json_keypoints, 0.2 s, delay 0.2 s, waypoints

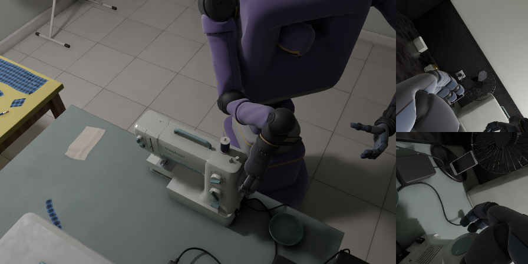R 502 -283 981, -31 -19 -93, 78 -61 -13, 83, tips 17 -11 104, 26 92 107, 7 92 107. L 490 64 1014, -12 -98 17, -99 14 9, 83, tips 17 11 104, 26 -92 107, 7 -92 107. Camera 1028 -543 1897, -62 13 -78, 25 97 -4
{"right": {"points": [539.8, -259.5, 1092.5, 462.4, -251.1, 987.7, 542.3, -314.0, 974.0], "thumb": [16.7, -10.9, 104.2], "index": [26.3, 91.8, 106.6], "middle": [7.2, 91.8, 106.6]}, "left": {"points": [505.0, 181.6, 993.0, 439.6, 71.5, 1018.5, 540.8, 57.2, 1009.2], "thumb": [16.7, 10.8, 104.2], "index": [26.3, -91.7, 106.6], "middle": [7.2, -91.7, 106.6]}}

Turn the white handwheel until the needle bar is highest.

{"right": {"points": [539.0, -260.1, 1091.8, 461.8, -251.8, 986.9, 541.6, -314.8, 973.3], "thumb": [16.7, -10.8, 104.2]}, "left": {"points": [505.2, 182.0, 992.8, 439.8, 71.9, 1018.2, 541.0, 57.5, 1009.0]}}
